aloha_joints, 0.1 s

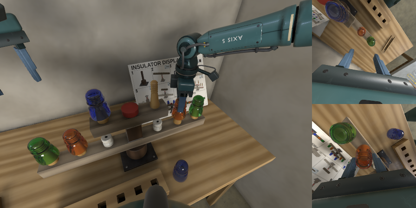R joints 120 18 -127 85 -56 68 145, 504 -90 207, -1 3 -100, -100 7 1, 48. L joints 127 63 -93 107 116 -113 -78, 368 301 383, 0 0 -100, -80 60 0, 59. Torso joints 357. Base. Head 0 40. Camera 114 0 535, 77 0 -64, 0 -100 0
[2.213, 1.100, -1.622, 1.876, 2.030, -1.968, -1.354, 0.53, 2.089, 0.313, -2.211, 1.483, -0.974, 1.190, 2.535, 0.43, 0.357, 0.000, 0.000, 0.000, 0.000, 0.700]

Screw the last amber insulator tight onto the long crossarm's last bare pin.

[2.213, 1.099, -1.622, 1.875, 2.030, -1.968, -1.354, 0.53, 2.116, 0.299, -2.251, 1.489, -0.943, 1.158, 2.799, 0.36, 0.357, 0.000, 0.000, 0.000, 0.003, 0.702]
